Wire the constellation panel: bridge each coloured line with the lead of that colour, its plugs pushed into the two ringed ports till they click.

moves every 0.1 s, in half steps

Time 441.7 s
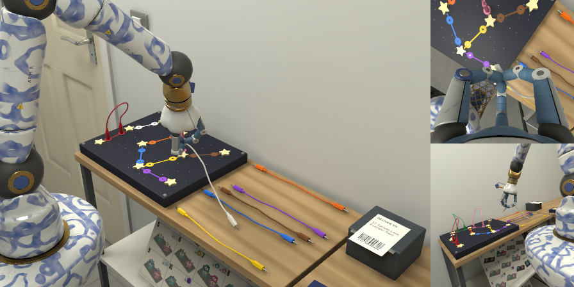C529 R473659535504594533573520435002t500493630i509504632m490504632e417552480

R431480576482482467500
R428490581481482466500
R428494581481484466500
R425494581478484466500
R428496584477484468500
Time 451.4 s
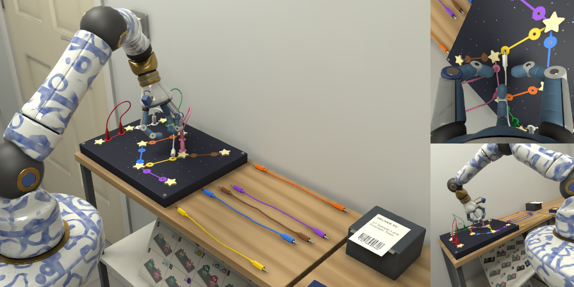C529 R463674573529591471422540547034t500476632i522513632m478513632e437582521

R508504476519430539500t500499500i500499500m500500501
R508512479519432534500t500502499i496498499m504498499
R509518482520438527500t500500501i501501502m499500502
R505520486516454519500t500502500i497498499m503498499
R503514492512470511500t500500501i502501501m499501501
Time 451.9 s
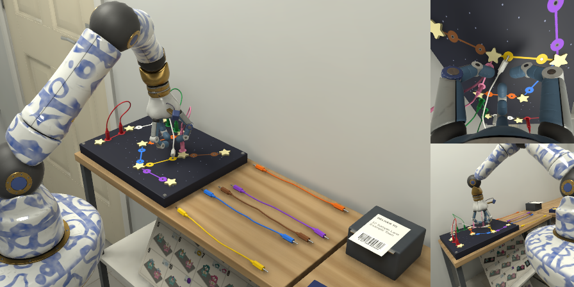C529 R464678569514599498401514502028t500477632i519511632m481511632e447574502

R501508498505484506500m499501501
Ri502501501
hold
hold
R498510499
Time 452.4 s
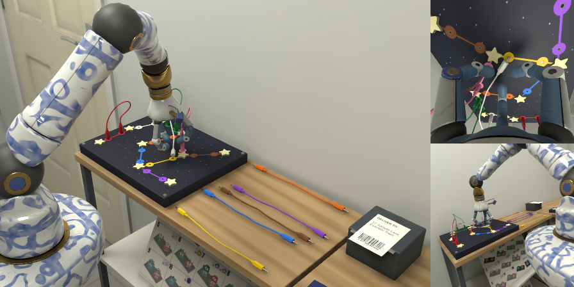C529 R464679569512599500401512498030t500477633i520512632m480512633e448575500

R498522499e510510503
R500532497
R500534497
R498526499
R498516499
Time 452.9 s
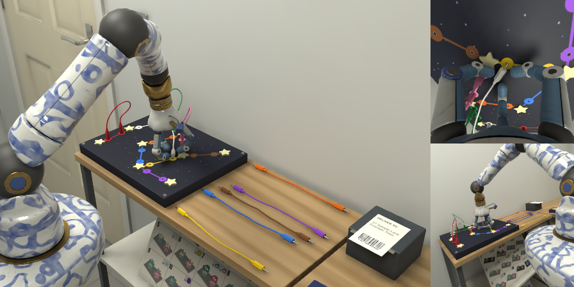C529 R464686568512599500401512498030t500477632i520512632m480512633e451578502

R500506500
R500504500502498501500t500499501
hold
R500504500500500500500
Rt500498502m499500500
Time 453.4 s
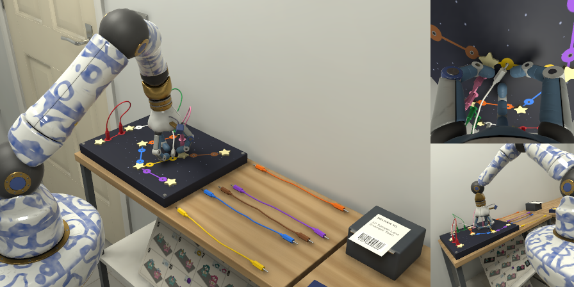C529 R464686568512599501401512498030t500477631i520512632m480511632e451578502

hold
Rt500501502i498499501m502499501
Rt500504501i496498500m504498500
R500506500
Rt500503501i496498500m504498500
Rt500502501i496498500m504498500
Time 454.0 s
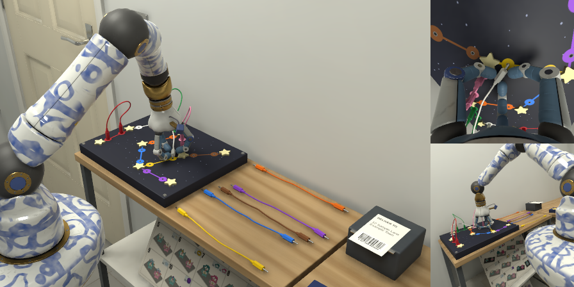C529 R464687569513599501401513498022t500480631i517510632m484509632e451578502

Ri496498500m504498500
Rt500502501i496498500m504498500
Rt500503501i496498500m504498500
Ri496498500m504497500
R498500499t500503502i496497500m504497500
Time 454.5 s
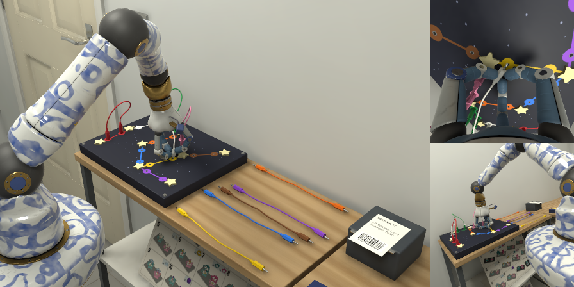C529 R464687569513599501401513498012t500483631i511507633m490506633e451578502

R498492499t500498502i496497500m504497500
R498486499i496497500m504497500
R500482500i496497500m505497500
R500480500t500501499m502498499
R500482500t500504498i497498497m503499497
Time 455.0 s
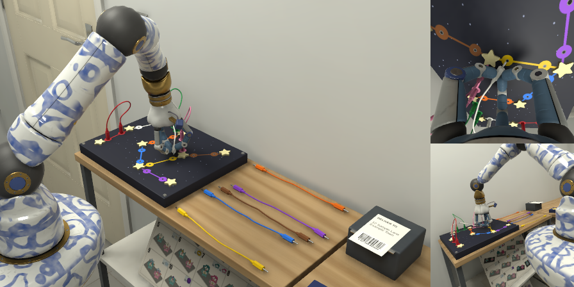C529 R463683568512599500401512498007t500481633i507504634m493504634e450576501

R500488500t500506497i495497495m505497495
Rt500507497i494497494m506497494
hold
Ri494496495
hold
R498500499m507496495
